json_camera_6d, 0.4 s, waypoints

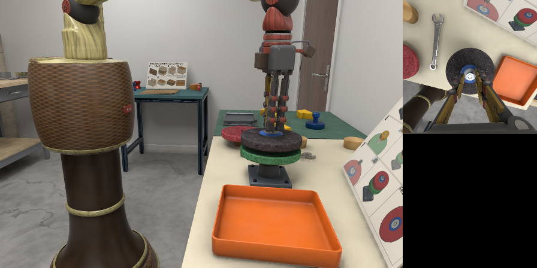R 173 -33 712, 0 96 29, 21 28 -94, 28. Camera 324, 0 -96 -28
{"arm": {"position": [0.173, -0.033, 0.712], "rotation": [0.978, -0.062, 0.201, 0.210, 0.284, -0.936], "gripper": 0.028}}

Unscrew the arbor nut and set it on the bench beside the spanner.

{"arm": {"position": [0.173, -0.033, 0.712], "rotation": [0.977, -0.063, 0.205, 0.215, 0.282, -0.935], "gripper": 0.009}}
